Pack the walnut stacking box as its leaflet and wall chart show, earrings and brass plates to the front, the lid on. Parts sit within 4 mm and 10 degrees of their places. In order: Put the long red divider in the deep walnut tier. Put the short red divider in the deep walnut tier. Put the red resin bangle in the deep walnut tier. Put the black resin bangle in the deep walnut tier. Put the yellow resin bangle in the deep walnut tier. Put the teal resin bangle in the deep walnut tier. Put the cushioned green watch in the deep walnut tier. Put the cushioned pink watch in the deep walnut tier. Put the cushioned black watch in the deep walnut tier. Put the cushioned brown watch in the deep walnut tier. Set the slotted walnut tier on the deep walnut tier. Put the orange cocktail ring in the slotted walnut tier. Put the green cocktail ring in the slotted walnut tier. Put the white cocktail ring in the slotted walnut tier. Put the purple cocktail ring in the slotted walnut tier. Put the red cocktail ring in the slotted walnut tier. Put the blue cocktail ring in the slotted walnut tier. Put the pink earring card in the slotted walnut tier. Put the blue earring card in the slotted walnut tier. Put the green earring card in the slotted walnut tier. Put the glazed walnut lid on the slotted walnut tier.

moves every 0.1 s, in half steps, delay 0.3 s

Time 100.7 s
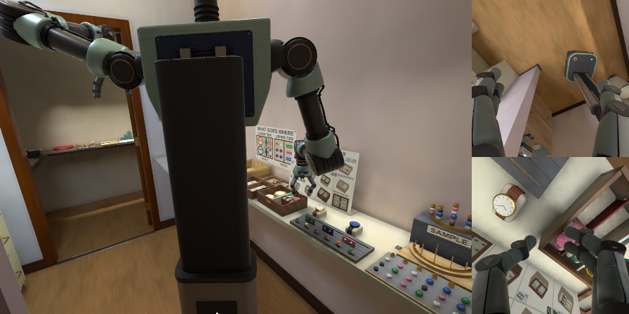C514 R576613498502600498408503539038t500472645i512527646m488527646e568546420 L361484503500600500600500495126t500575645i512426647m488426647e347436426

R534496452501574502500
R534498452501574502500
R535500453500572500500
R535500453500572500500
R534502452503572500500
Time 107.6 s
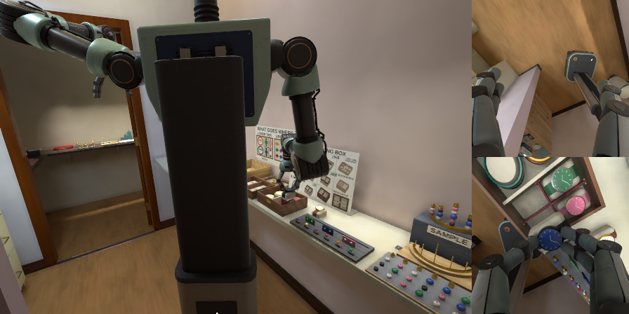C514 R553605502501600500600499499029t500475645i512522646m488522646e550550423 L361484503500600500600500495126t500575645i512426647m488426647e347436426

R482508516
R493504508
hold
hold
hold
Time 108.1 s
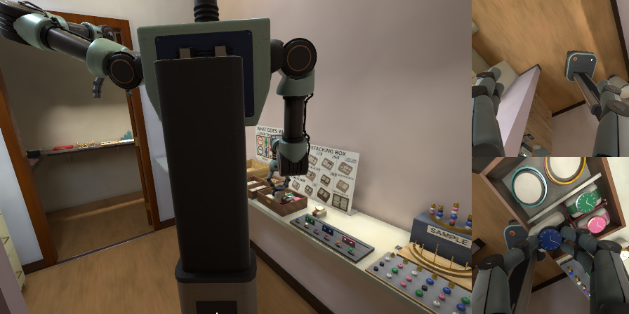C514 R545607509501600500600499499029t500475645i512522646m488522646e541550430 L361484503500600500600500495126t500575645i512426647m488426647e347436426

hold
hold
R505500496
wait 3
R502512499
R502526499500502497500
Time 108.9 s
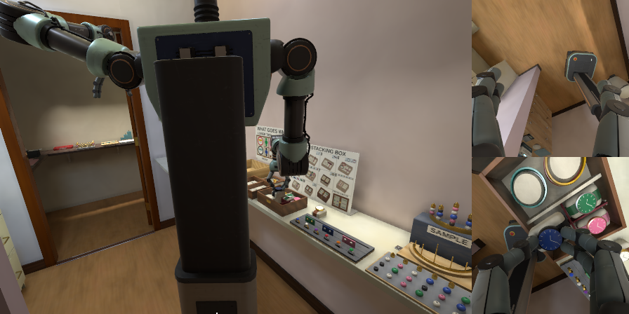C514 R546607509501600500600499499029t500475645i512522646m488522646e542550429 L361484503500600500600500495126t500575645i512426647m488426647e347436426

R502540499
R503546498500500497500
R503544498
R502538499
R502526499
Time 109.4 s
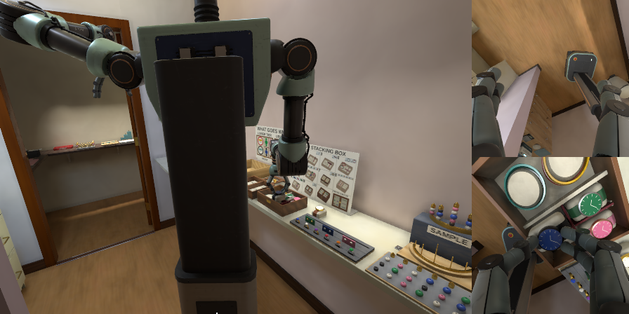C514 R546617509503600500600497498029t500475645i512522646m488522646e541550430 L361484503500600500600500495126t500575645i512426647m488426647e347436426

R500516497
hold
R503500498
R503500498
hold
